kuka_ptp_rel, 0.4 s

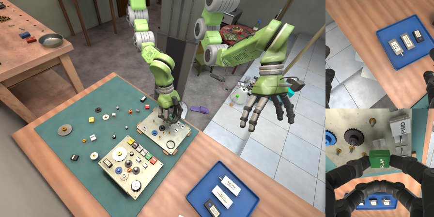R joints -37 -3 62 52 42 -106 -77, 497 168 928, 22 36 -91, -86 51 -1, 19, tips 18 -17 145, 18 18 145, -18 5 141, -18 -5 141. L joints 31 -17 82 75 41 -124 135, 509 469 1120, 53 36 -77, 56 -83 0, 126, tips 18 74 147, 18 -74 147, -18 -74 147, -18 74 147. Torso joints 718. Base. Camera 886 219 1518, -58 -16 -80, -35 93 8

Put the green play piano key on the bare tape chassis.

R: PTP_REL {A1 -2.95, A2 3.77, A3 -4.87, A4 -2.52, A5 1.23, A6 3.44, A7 -8.86}
R: GRIP(4.9)
L: PTP_REL {A1 -0.13, A2 -0.08, A3 0.05, A4 0.08, A5 -0.08, A6 -0.06, A7 0.09}
